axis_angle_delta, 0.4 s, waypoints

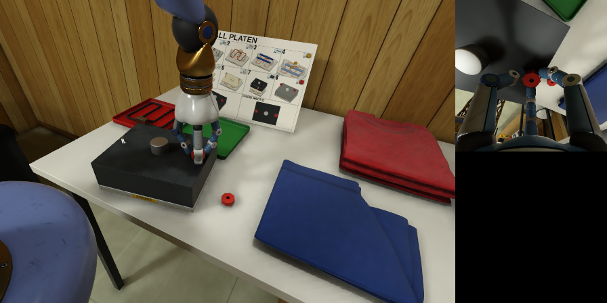R 467 -52 99, 1 0 -100, 5 -100 0, 29, tips 0 -21 147, 20 12 147, -20 12 147. Camera 109 -271 416, 74 30 -60, 42 -90 7

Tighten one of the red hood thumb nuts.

position: 0.0 0.0 0.0; gripper: 1.0; thumb: 0.0 1.8 -1.0; index: -2.4 -1.5 -1.5; middle: 2.5 -1.4 -1.5
